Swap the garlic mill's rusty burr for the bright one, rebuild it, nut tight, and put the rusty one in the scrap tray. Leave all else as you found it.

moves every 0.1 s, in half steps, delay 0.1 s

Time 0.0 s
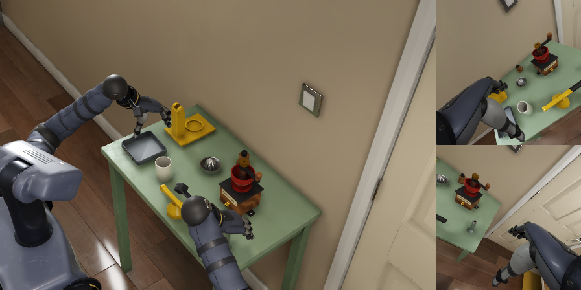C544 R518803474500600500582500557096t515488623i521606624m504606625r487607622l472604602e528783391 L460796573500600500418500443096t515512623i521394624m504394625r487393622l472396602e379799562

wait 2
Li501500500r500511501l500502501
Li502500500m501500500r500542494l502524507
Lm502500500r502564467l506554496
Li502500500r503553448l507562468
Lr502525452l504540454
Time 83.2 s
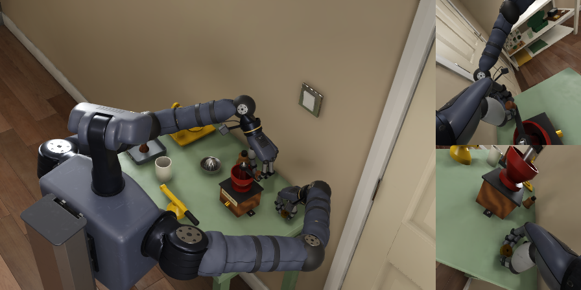C544 R573864551501600500442500581020t515528624i524563625m506564625r490540562l479539557e570795460 L545816550500600496431503572013t515468624i523441625m506440625r490457556l478458550e456792572

Rr500500497l500500498 Lt503482494i499512496m500507497
Rr500500497l500500498 Lt501494498i500504499m500502499
Lt500501500i500499500m500499500
Rr500501497l500501498 Lt500502500i499498500m500498500
Lt500503500i499497500m500497500
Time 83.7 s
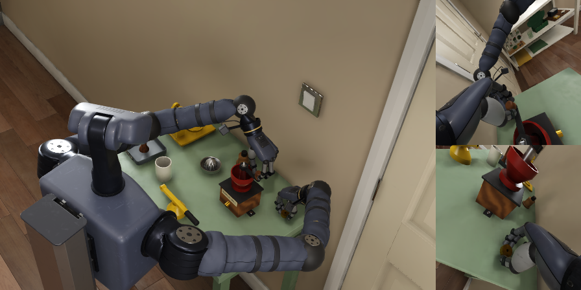C544 R573864551501600500442500581020t515528624i524563625m506564625r490540559l479539554e570795460 L545816550500600496431503572015t515470624i523440625m506439625r490457556l478458550e456792572

Lt500503500i499496500m500496500
Rr499501499l500501499 Lt500511500i500488500m500488500r500502504l500501504
Lt500509500i501488500r500501504l500501503
Li501491500r500502507l501502506
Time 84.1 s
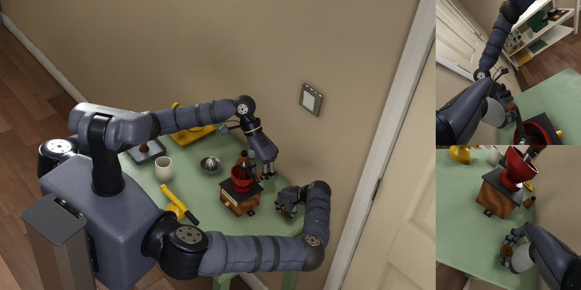C544 R573864551501600500442500581020t515528624i524563625m506564625r490541557l479540552e570795460 L545816550500600496431503572025t515474624i522435625m506434625r490458556l478459551e456792572

Rr500502499l500501499 Ll501501503
Lr500500504
Lr500500502l500500502
Lr500500502
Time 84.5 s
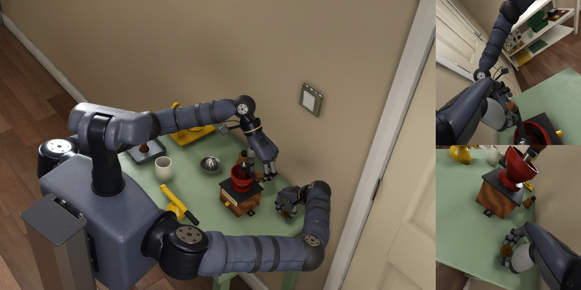C544 R573864551501600500442500581020t515528624i524563625m506564625r490543556l478542551e570795460 L545816550500600496431503572040t514481624i523426625m506426625r490459563l478460556e456792572

Lr500500502
Lr500500502l500500502
hold
L500496500l501500501
L500480500
R500496500 L500462500
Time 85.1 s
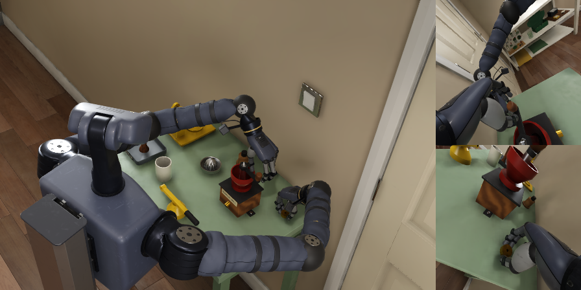C544 R573864551501600500442500581020t515528624i524563625m506564625r490543556l478542551e570795460 L545816550500600496431503572040t514481624i523426625m506426625r490459566l478460559e456791572

R500480500 L494458503500494500500e494474511
R500458500 L486466511500488500500
R499430501500498500500e509464489 L465480527501480501500
R494408503500496500500e510454490 L447490542501472501500
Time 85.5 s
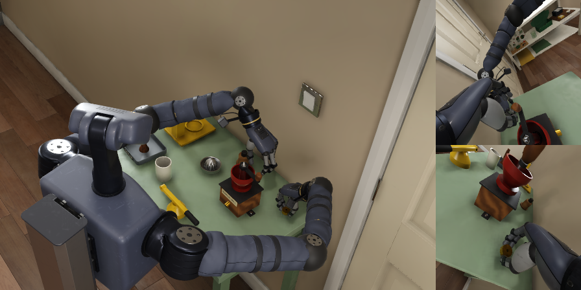C544 R573858551501600500442500581020t515528624i524563625m506564625r490543556l478542551e571793459 L544808552500600496426503568040t514481624i523426625m506426625r490459566l479460559e455787574

R486398505499484501500e507454507 L431494555501464501500
R472398508499470501500e502458523 L423494562501458501500
R456404514500452500500 L421494564501458501500
R444414520500436500500 L421494564500458500500
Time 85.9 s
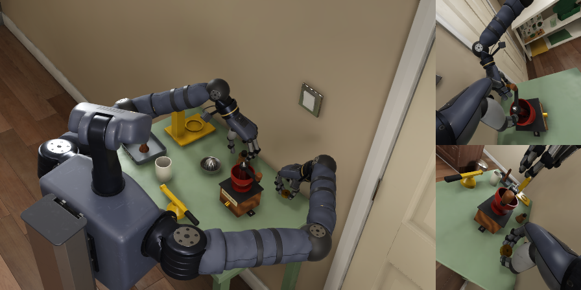C544 R568834552501600500426500567020t515528624i524563625m506564625r490543556l478542551e572782462 L526807565500600498409501541040t514481624i523426625m506426625r490459566l479460559e433790586

R439432522499428501500 L421494564500458500500
R436444522499424501500 L422494566501458501500
R433450522500422500500e461472587 L422494566503458503500
R433452522500424500500e454470594 L421494564501456501500
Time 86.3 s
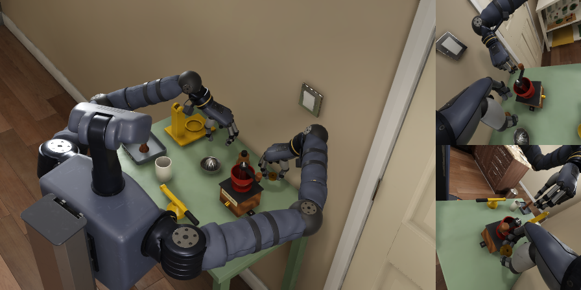C544 R556822556500600500403500525020t515528624i524563625m506564625r490543556l478542551e568778475 L512805578501600498401501514040t514481624i523426625m506426625r490459566l479460559e418791590

R434454521497424500500e442472593 L419494563501458501500
R434458521497424500500e436472586 L422494563501458501500
R439464522500430500500 L428494560501460501500
R446474518500438500500 L434496552501464501500
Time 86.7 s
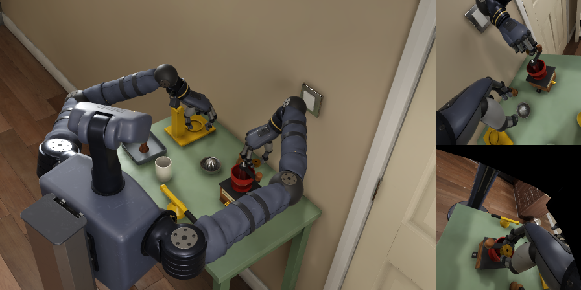C544 R542813561500600500405500469020t515528624i524563625m506564625r490543556l478542551e556772494 L495804591501600499402501482040t514481624i523426625m506426625r490459566l479460559e400789591

R462490512500454500500 L449496540501474501500
R476506506500470500500e470488529 L468496527501482501500
R490510501499486499500 L485498514
L497498503500498500500
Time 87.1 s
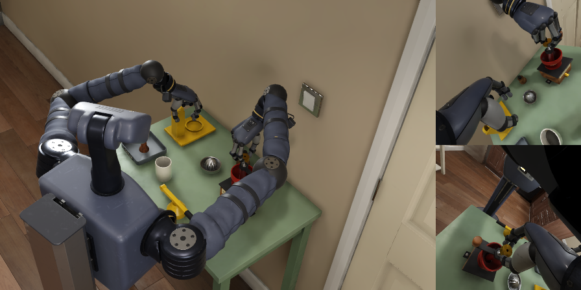C544 R534812563500600500419500441020t515528624i524563625m506564625r490543556l478542551e546769504 L485804599500600500406500465040t514481624i523426625m506426625r490459566l479460559e389788590

hold
hold
Rt504525491
hold
R500502500
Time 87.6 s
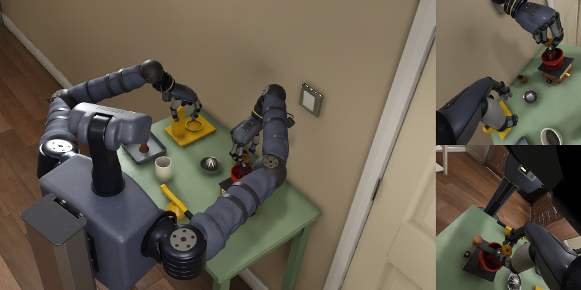C544 R534812563501600500419500441020t515528624i524563625m506564625r490543556l478542551e546768504 L485803599500600500406500465040t514481624i523426625m506426625r490459566l479460559e389789590

R499502501
hold
hold
hold
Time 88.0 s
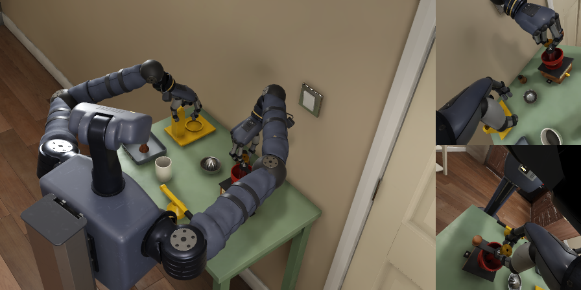C544 R534812563501600500419500441020t516528624i524563625m506564625r490543556l478542551e545769505 L485803599500600500406500465040t514481624i523426625m506426625r490459566l479460559e389789590

R501506499
R501512499500498500500t502524492
R501514499
R500514500
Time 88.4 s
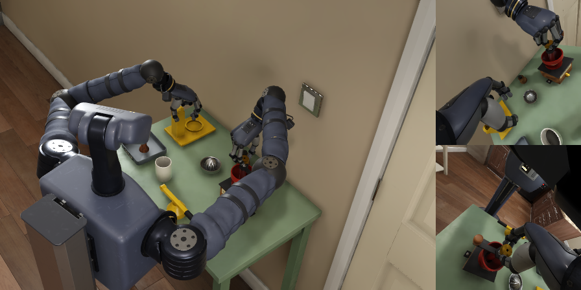C544 R534814563501600500419500441020t516528624i524563625m506564625r490543556l478542551e546769505 L485803599500600500406500465040t514481624i523426625m506426625r490459566l479460559e389789590

R500512500
R499512499
hold
hold
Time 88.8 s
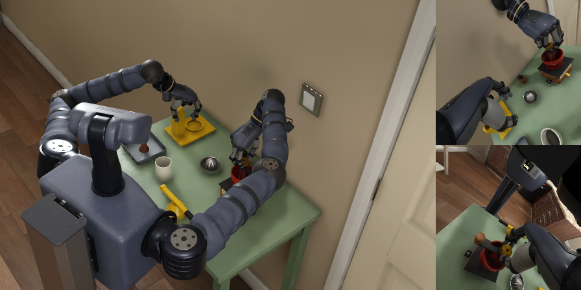C544 R535816563501600500419500441020t516528624i524563625m506564625r490543556l478542551e546771505 L485803599500600500406500465040t514481624i523426625m506426625r490459566l479460559e389789590

hold
R500504500500546500500
R500504500501594501500e574508430
R500502500501612501500 Le497498500
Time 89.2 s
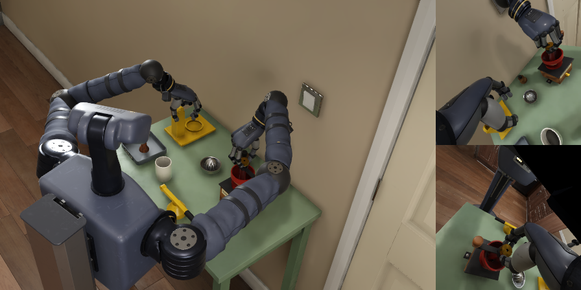C544 R534816563501600500408501460020t516528624i524563625m506564625r490543556l478542551e549771502 L484803599500600500406500465040t514481624i523426625m506426625r490459566l479460559e389789590

R501502501501614501500
R501504501501614501500
R501502501501614501500
R501502501501606501500e536470419
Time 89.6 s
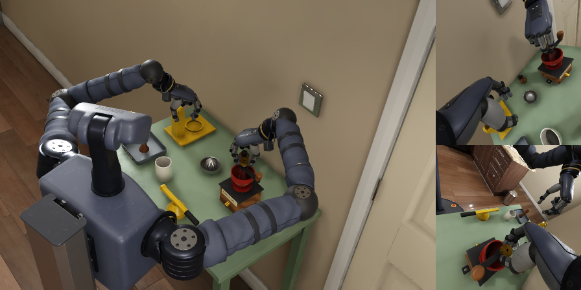C544 R534816563501600499413502550020t515528624i524563625m506564625r490543556l478542551e567771477 L484803599500600500406500465040t514481624i523426625m506426625r490459566l479460559e389788590

R501502501501596501500
R501502501501588501500e511448454
R501502501501582501500
R501502501501576501500
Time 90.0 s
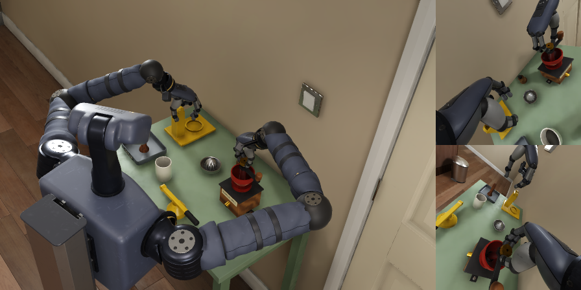C544 R534816563501600500463501593020t515528624i524563625m506564625r490543556l478542551e570760467 L484803599500600500406500465040t514481624i523426625m506426625r490459566l479460559e389788590

R501502501501574501500e487444501
R501502501500576500500e480440514
R503502500500576500500
R503504500500584500500
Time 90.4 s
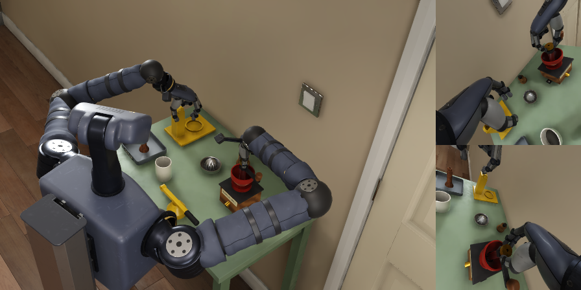C544 R534816563500600500510500600020t515528624i524563625m506564625r490543556l478542551e567751468 L485803599500600500406500465040t514481624i523426625m506426625r490459566l479460559e389788590

R503504500500596500500e466472557
R503502500500606500500
R503502500497612500500e444482586
R503504500497614500500
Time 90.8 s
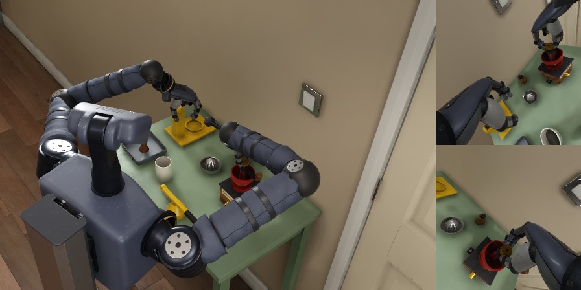C544 R535816563499600500579500561020t516528624i524563625m506564625r490543556l478542551e558744483 L484803599500600500406500465040t514481624i523426625m506426625r490459566l479460559e389788590

R501504499499614499500e438500583
R503502497499614499500
R501502499497614500500
R501504499499612501500e448530561
